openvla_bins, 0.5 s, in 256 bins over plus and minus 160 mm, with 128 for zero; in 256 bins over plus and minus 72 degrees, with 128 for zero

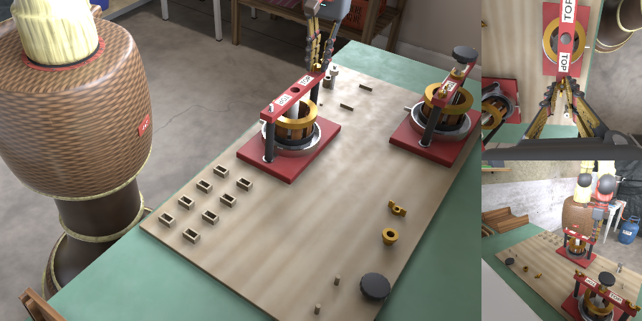R 184 -233 1071, -1 73 69, -86 -35 36, 17. Camera 1530, 0 -73 -69

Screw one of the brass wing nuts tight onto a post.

128 129 128 126 205 201 27
